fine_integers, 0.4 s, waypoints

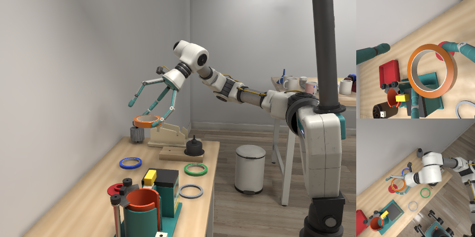R 639 -20 287, 58 47 -67, -52 -42 -75, 108, tips 0 -59 200, 53 30 199, -53 30 200. Base. Camera 285 955 596, 22 -93 -30, -98 -22 -2
63945,-1977,28694,-21159,10072,-4479,10783,0,-5917,19955,5305,2962,19932,-5338,2954,19978,0,0,0

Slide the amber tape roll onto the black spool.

58942,-13279,29339,-20917,10722,-4755,9335,0,-5938,19955,3926,2673,19918,-3914,2743,19940,4,-14,1
